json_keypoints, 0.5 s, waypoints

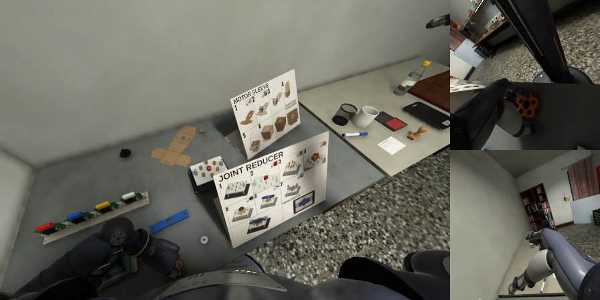R 470 -467 585, 91 -5 -40, 8 -95 31, 96, tips 15 -12 123, 21 106 124, 4 106 125, -13 107 122, -28 104 102. L 167 173 16, 0 0 -100, 47 88 0, 46, tips 15 -7 124, 15 -91 127, 6 -43 69, -10 -40 61, -21 -39 55. Base. Camera 125 -5 654, 62 -4 -79, -6 -100 0
{"right": {"points": [360.4, -461.4, 632.8, 465.2, -412.5, 566.6, 474.9, -522.4, 602.4], "thumb": [14.9, -12.0, 123.1], "index": [21.1, 105.7, 124.2], "middle": [3.9, 106.3, 125.3], "ring": [-12.5, 106.7, 121.6], "little": [-28.2, 104.4, 102.2]}, "left": {"points": [167.7, 173.4, 135.6, 183.0, 201.7, 15.4, 152.0, 144.0, 15.7], "thumb": [15.0, -6.6, 124.1], "index": [15.4, -91.3, 127.3], "middle": [6.3, -43.2, 69.1], "ring": [-9.7, -39.8, 61.3], "little": [-21.1, -38.9, 54.7]}, "base": [0.0, 0.0, 0.000]}

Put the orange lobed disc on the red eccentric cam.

{"right": {"points": [360.4, -461.3, 632.8, 465.3, -412.5, 566.6, 475.0, -522.3, 602.4]}, "left": {"points": [162.5, 167.0, 135.3, 179.8, 197.4, 15.5, 147.0, 137.6, 15.0], "thumb": [15.0, -3.5, 124.1], "index": [15.4, -90.5, 125.8], "middle": [6.3, -43.2, 73.5], "ring": [-9.9, -40.5, 65.5], "little": [-21.1, -39.2, 58.4]}}
